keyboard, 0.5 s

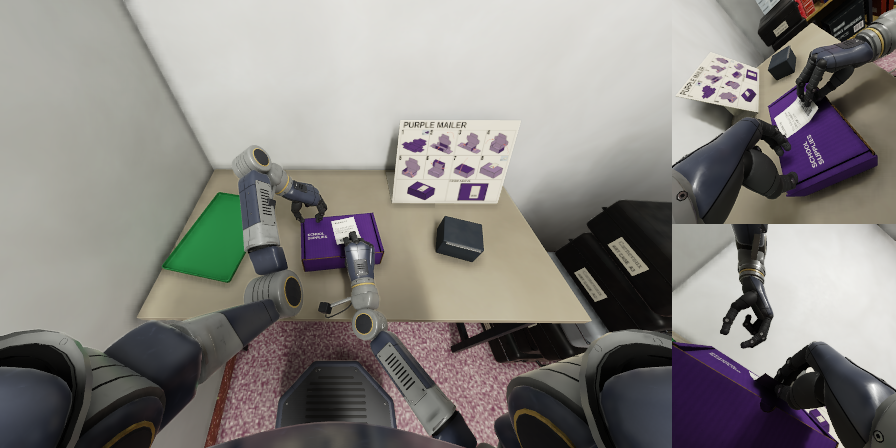R 38 559 368, -10 50 86, -6 -86 50, 0, tips 15 42 124, 23 51 125, 6 54 125, -10 43 56, -22 41 51. L -81 532 436, 0 100 0, -98 0 -19, 32, tips 15 -24 124, 24 -70 125, 6 -70 126, -10 -40 66, -22 -39 60. Base. Head 0 52. Camera 1459, 0 79 61, 100 0 0

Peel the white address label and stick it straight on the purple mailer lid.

R> a2 e3 L> d85 f15 s17
